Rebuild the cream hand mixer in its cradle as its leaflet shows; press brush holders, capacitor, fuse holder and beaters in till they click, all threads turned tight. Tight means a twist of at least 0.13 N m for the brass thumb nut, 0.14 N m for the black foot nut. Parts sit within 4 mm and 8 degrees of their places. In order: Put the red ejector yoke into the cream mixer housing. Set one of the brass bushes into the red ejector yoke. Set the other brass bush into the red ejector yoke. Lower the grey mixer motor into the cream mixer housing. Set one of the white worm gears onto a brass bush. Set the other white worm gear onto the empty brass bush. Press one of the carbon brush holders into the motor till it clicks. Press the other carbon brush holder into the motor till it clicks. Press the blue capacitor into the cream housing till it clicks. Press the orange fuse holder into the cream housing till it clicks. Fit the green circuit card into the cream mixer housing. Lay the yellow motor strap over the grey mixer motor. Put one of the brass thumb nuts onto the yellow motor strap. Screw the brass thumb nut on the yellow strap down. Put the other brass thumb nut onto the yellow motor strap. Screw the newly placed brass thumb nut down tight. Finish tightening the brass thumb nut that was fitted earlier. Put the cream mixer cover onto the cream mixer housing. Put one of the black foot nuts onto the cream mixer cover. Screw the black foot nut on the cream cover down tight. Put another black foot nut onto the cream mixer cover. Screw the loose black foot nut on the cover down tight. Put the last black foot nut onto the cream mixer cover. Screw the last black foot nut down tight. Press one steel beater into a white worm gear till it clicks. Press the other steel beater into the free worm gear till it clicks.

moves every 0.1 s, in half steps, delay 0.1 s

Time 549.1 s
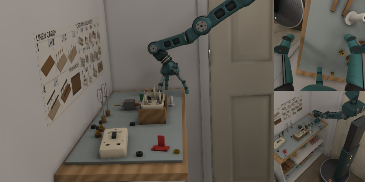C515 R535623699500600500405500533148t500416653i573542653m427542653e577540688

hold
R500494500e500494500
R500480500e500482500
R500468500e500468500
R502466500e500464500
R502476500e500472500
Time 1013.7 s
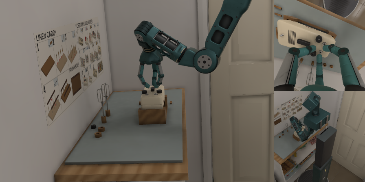C515 R508590615499600501475501403025t500479651i518510651m481511652e560562576

R410468454492458497500
R406472456490464497500
R404476455490466497500
R404474457490468497500i501500500
R406474458490470497500
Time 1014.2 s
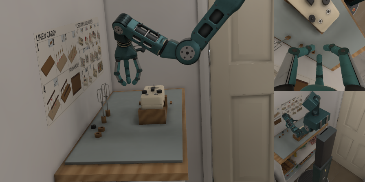C515 R483582602504600495512494401028t500477653i519511652m481511652e544552575

R406474456492470497500
R404474455492470499500
R404474457492468501500
R408476460493470505500
R425480466495476508500
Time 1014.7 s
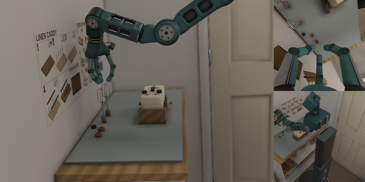C515 R458575590509599489540486409028t500477653i520511652m481511652e525533572

R448484474497482506500
R473490487
R490496497500498504500
hold
hold
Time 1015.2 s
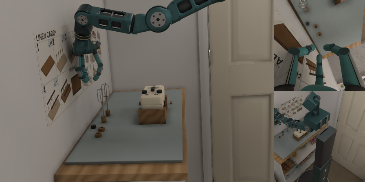C515 R448572585507599488550486414028t500477653i520511652m481511652e518521570

hold
hold
R500504500
R500512500e500512500
R502522500e500524500
R500534500e500534500
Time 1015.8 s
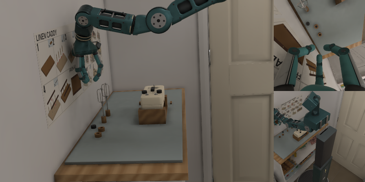C515 R448574585507599488550486414028t500477653i520511652m481511652e518522570

R500544500e500540500
R500550500e500542500
R500544500e500540500
R500540500e500538500
R500536500e500538500
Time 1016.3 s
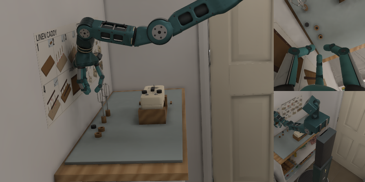C515 R448585585507599488550486414028t500477653i520511652m481511652e518533570

R500538500e500538500
R500536500e500538500
R500536500e500538500
R500536500e500538500
R500538500e500538500
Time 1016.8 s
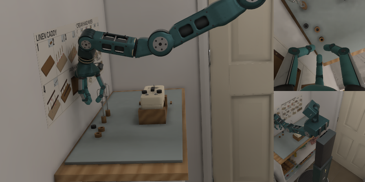C515 R448595585507599488550486414028t500477653i520511652m481511652e518543570

R500536500e500538500
R500538500e500538500
R500538500e500538500
R500538500e500538500
R500538500e500538500
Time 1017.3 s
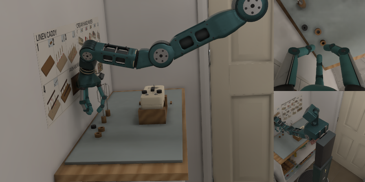C515 R448606585507599488550486414028t500477653i520511652m481511652e518553570

R500538500e500538500
R500536500e500538500
R500532500e500538500
R500524500e498536502
R500512500e498522502
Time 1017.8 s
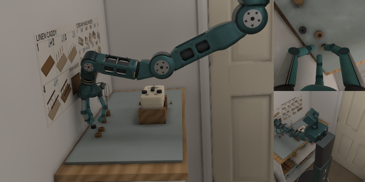C515 R448616585507599488550486414028t500477653i520511652m481511652e518564570

R500504500
hold
hold
hold
Rt500497500
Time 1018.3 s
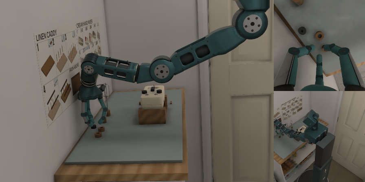C515 R448617585507599488550486414028t500477653i520511652m481511652e518566570

Rt500483500
Rt500473504
Rt500473503
Rt500473500
Rt500474497
Rt500479497
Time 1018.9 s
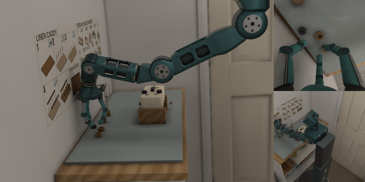C515 R448617585507599488550486414049t500446656i520511652m481511652e518566570

Rt500486498
Rt500491499
Rt500493499
Rt500494499
Rt500496500
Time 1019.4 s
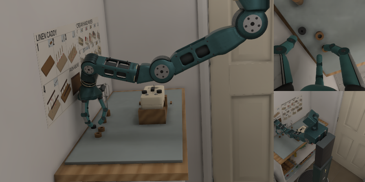C515 R448617585507599488550486414065t500422653i520511652m481511652e518566570

hold
hold
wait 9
R504516496
R507532493
R507534495
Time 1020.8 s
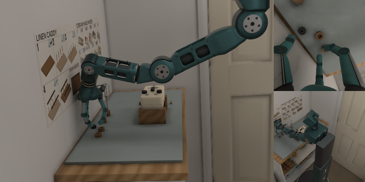C515 R449618585507599488549486414068t500418653i520511652m481511652e519567570

R502522498
R504510500498500500500
R506502501
R516498504496500498500
R524496505494500495500
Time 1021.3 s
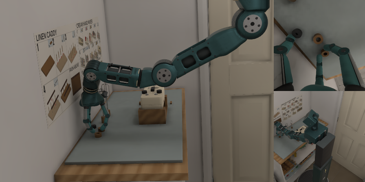C515 R450624584507599487550486414068t500418653i520511652m481511652e520570570

R532494505492500495500
R533492508490500495500
R535494508490500495500
R533494508490500495500
R533494508491500493500
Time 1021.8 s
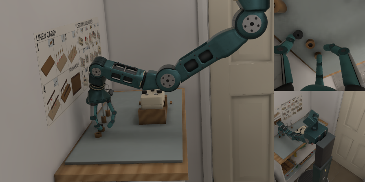C515 R458622586511597481549478416068t500418653i520511652m480511652e524576573

R533494508491500493500
R533494508490500495500
R533494508490500495500
R535494508490500495500
R531492507492500495500
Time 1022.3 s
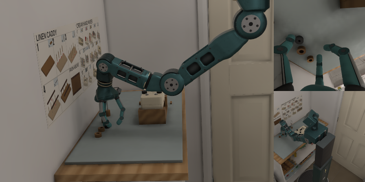C515 R467620588515595472547468418068t500418653i520511652m480511652e528581576

R518494504496500496500
R502490500
R496476500
R498464500
R500472500
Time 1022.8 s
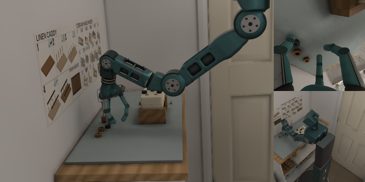C515 R471617589518593469547464419068t500418653i520511652m480511652e529581578

hold
hold
hold
Rt500510500
Rt500525504
Rt500532504
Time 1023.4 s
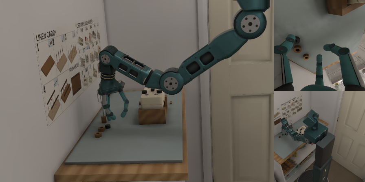C515 R471613589518593469547464419067t500420653i520511652m480511652e528580578

Rt500532501
Rt500532497
Rt500525496
hold
hold
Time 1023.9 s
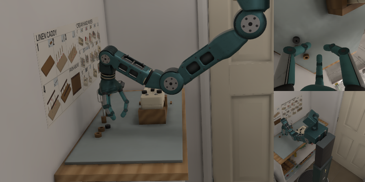C515 R471613589518593469547464419035t500468654i520511652m480511652e528580578

hold
hold
R496494504504506500500t500498500i504502500m496502500
R489490511508514499500
R482498516516532498500
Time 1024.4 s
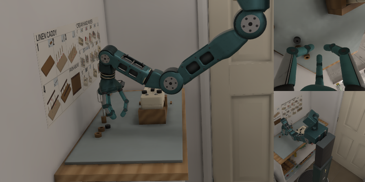C515 R470613589517594470544466417033t500473652i521512652m479512652e528580578

R478510520522550498500
R478514518526558499500
R482514518526560501500
R482514516524560503500
R482516516521560506500
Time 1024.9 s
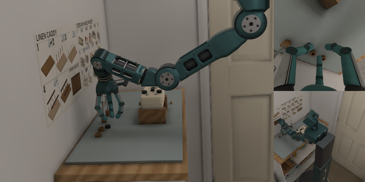C515 R465615595507599485499485401038t500472653i523514652m477513652e524575575

R480518518521560508500
R480522520519558508500
R484522514513540505500
R491522507506518505500
R498514502502506502500
